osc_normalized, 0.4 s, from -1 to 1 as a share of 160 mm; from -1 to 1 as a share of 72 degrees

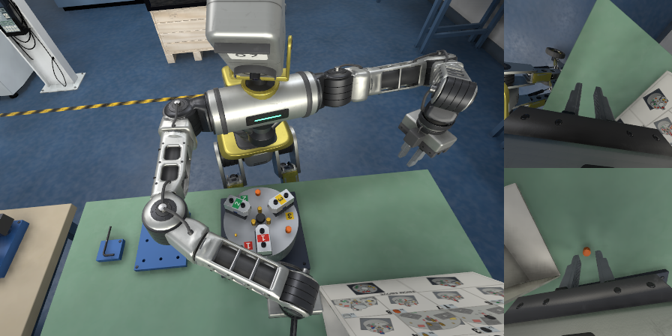R 534 -62 48, 0 -1 -100, -17 -99 1, 28. L 281 345 192, 0 -1 -100, 99 17 0, 23. Base. Camera 603 -133 757, -58 9 -81, 23 97 -6

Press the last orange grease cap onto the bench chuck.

[0.000, 0.000, -0.026, 0.000, 0.000, 0.000, 0.49, 0.038, 0.285, -0.052, 0.000, 0.001, 0.008, 0.58, 0.000, 0.000, 0.000]
